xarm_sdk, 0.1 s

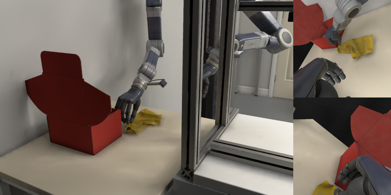R 547 -72 54, 33 0 -94, 94 0 33, 17, tips 15 31 124, 21 63 125, 4 63 125, -13 64 122, -28 66 109. L 359 144 136, 0 0 -100, -67 74 0, 39, tips 15 -20 124, 21 -74 125, 4 -74 125, -13 -75 122, -28 -76 109. Base. Camera 1452 559 549, -81 -49 -34, -51 86 -3
right.set_servo_cartesian([546.5, -72.5, 54.5, 160.7, 0.2, 90.1])
right.set_gripper_position(147)
right.move_thumb(15.1, 31.1, 124.3)
right.move_index(20.8, 62.6, 125.2)
right.move_middle(3.8, 62.8, 125.5)
right.move_ring(-12.9, 63.7, 121.6)
right.move_little(-27.9, 65.6, 109.0)
left.set_servo_cartesian([359.2, 143.7, 135.8, 179.9, 0.1, -137.9])
left.set_gripper_position(348)
left.move_thumb(14.8, -19.8, 124.1)
left.move_index(21.2, -74.1, 125.5)
left.move_middle(3.9, -74.0, 125.5)
left.move_ring(-12.7, -75.2, 121.9)
left.move_little(-28.0, -76.5, 109.2)
base.move(0.0, 0.0, 0.0)

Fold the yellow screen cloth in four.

right.set_servo_cartesian([544.4, -72.1, 66.2, 161.7, 0.2, 90.1])
right.set_gripper_position(159)
right.move_thumb(15.1, 29.6, 124.3)
right.move_index(20.8, 63.7, 125.2)
right.move_middle(3.8, 62.9, 125.4)
right.move_ring(-12.8, 63.9, 121.6)
right.move_little(-27.8, 65.8, 109.0)
left.set_servo_cartesian([356.2, 151.4, 137.2, 179.8, 0.0, -137.9])
left.set_gripper_position(345)
left.move_thumb(15.0, -20.2, 124.2)
left.move_index(21.2, -73.3, 125.4)
left.move_middle(4.0, -74.1, 125.4)
left.move_ring(-12.6, -75.3, 121.8)
left.move_little(-28.0, -76.6, 109.2)
base.move(-0.2, 0.0, 0.0)
